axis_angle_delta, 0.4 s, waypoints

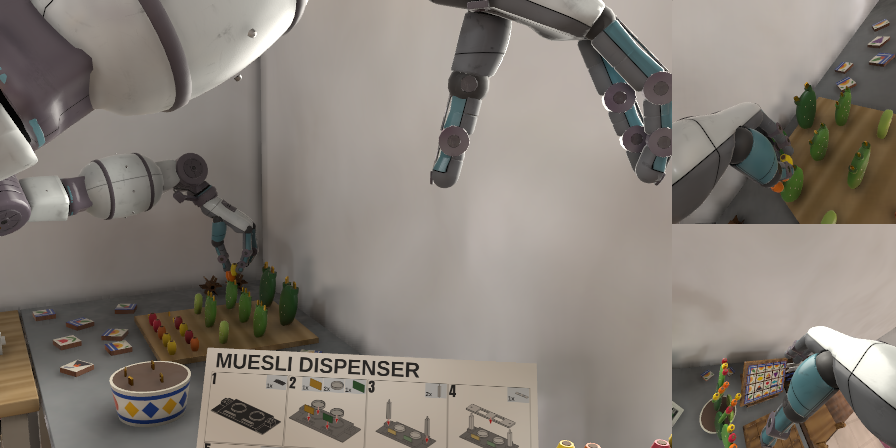R 696 -651 561, 8 -6 -99, 80 -59 10, 119, tips 21 -14 152, 30 130 154, 6 130 155. L 751 649 145, 0 5 -100, -93 36 2, 8, tips 21 -42 153, 34 -73 155, 9 -70 154. Camera 363 -1115 629, 34 92 -21, 94 -35 1

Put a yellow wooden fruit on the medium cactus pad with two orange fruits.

right position: 0.0 0.0 -0.1; rotation: 0.67 0.55 0.50 0.5; thumb: 0.0 0.0 0.0; index: 0.0 0.0 0.0; middle: 0.0 0.0 0.0
left position: 0.1 0.2 -0.4; rotation: 0.48 -0.46 0.75 0.1; gripper: 0.0; thumb: 0.0 -0.6 -0.1; index: -0.1 0.4 -0.1; middle: 0.0 0.3 -0.1
